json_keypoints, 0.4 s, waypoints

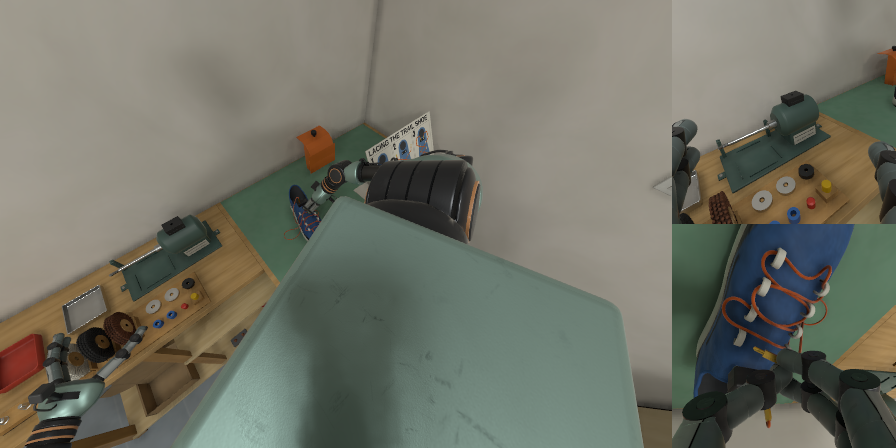R 429 -487 938, 50 22 -84, -11 98 19, 0, tips 0 -2 143, 12 3 145, -12 2 145. L 589 133 1075, 62 -76 -19, -78 -58 -20, 126, tips 0 75 145, 12 -74 147, -12 -74 147. Base. Head -62 57. Camera 85 -64 1649, 25 -48 -84, -89 -46 0
{"right": {"points": [368.9, -513.3, 1038.0, 430.2, -496.7, 935.8, 427.9, -477.2, 939.5], "thumb": [0.0, -2.3, 143.2], "index": [11.5, 2.9, 145.4], "middle": [-11.5, 1.8, 145.2]}, "left": {"points": [514.6, 224.3, 1098.1, 531.4, 90.1, 1060.1, 646.1, 175.6, 1089.9], "thumb": [0.0, 75.1, 145.4], "index": [11.5, -74.1, 146.5], "middle": [-11.5, -74.1, 146.5]}, "base": [0.0, 0.0, 0.000], "head": [-1.089, 0.998]}

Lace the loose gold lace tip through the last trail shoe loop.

{"right": {"points": [373.3, -513.1, 1034.1, 434.6, -496.6, 931.8, 432.4, -477.1, 935.5], "thumb": [0.0, 13.2, 133.9], "index": [11.5, -10.6, 138.3], "middle": [-11.5, -10.9, 138.4]}, "left": {"points": [514.4, 225.4, 1097.8, 531.3, 91.2, 1059.9, 645.9, 176.7, 1089.8]}, "base": [-0.1, -0.3, 0.000], "head": [-1.087, 0.999]}
